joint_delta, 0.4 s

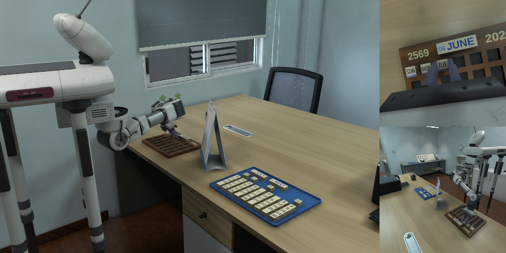R joints -23 95 -108 72 -108 71 87, 675 549 786, 46 12 -88, 25 -97 0, 25. Torso joints 569. Base. Camera 64 -1351 1558, 33 88 -34, 93 -36 -3

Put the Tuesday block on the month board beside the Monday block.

R500500500500500500500515 B500500500
